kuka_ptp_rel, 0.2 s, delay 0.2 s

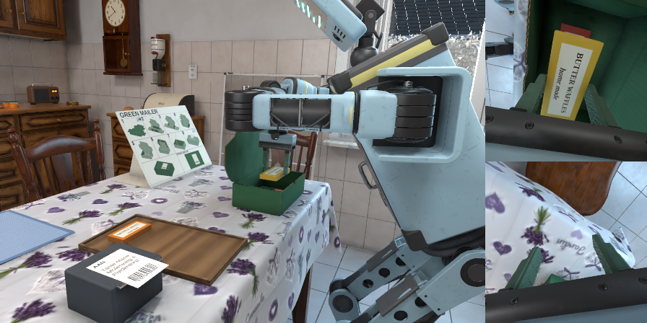R joints 110 81 -76 114 -90 96 -87, 423 -434 150, -1 -1 -100, -86 -52 1, 75. L joints 117 -4 -92 100 -92 89 1, 352 -107 107, 0 0 -100, 97 -24 0, 57. Torso joints 371. Base. Camera 246 969 394, 19 -95 -24, -98 -21 3

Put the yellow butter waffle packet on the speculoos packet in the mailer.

R: PTP_REL {A1 0.03, A2 -0.12, A3 0.01, A4 0.02, A5 -0.01, A6 0.08, A7 0.13}
L: PTP_REL {A1 -1.33, A2 0.13, A3 -1.45, A4 -0.25, A5 -1.55, A6 -1.15, A7 -0.26}
L: GRIP(55.0)
